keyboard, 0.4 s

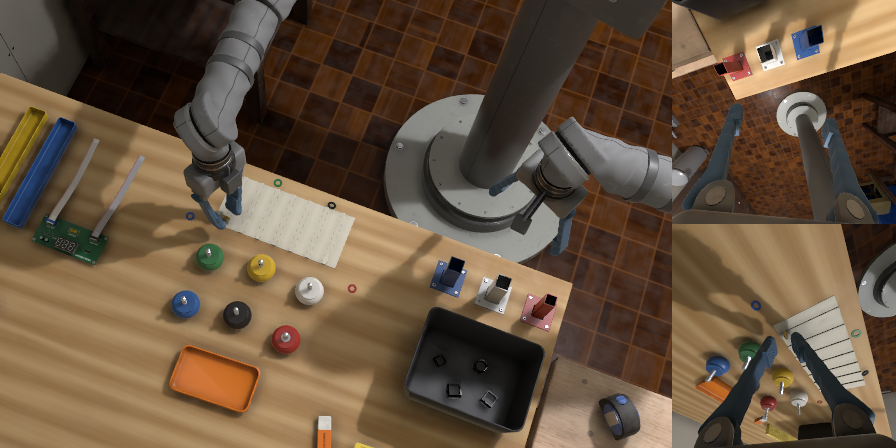R -136 1451 557, 5 98 -20, 67 11 73, 23. L 374 1342 517, 0 100 0, -68 0 73, 124. Camera 1492, 4 94 35, 100 -4 0

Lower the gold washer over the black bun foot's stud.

R> d1 r2 w5 k13 e25 l6
